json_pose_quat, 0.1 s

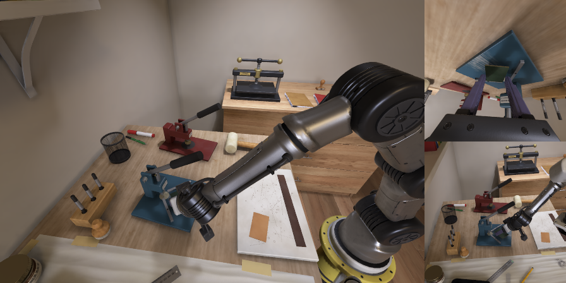R 386 327 40, 64 -9 -76, 14 99 0, 44. Camera 68 448 518, 62 -47 -63, -61 -80 0
{"arm": {"position": [0.386, 0.327, 0.040], "rotation": [0.345, 0.064, 0.936, -0.023], "gripper": 0.044}}

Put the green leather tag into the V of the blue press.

{"arm": {"position": [0.394, 0.328, 0.030], "rotation": [0.346, 0.064, 0.936, -0.022], "gripper": 0.034}}
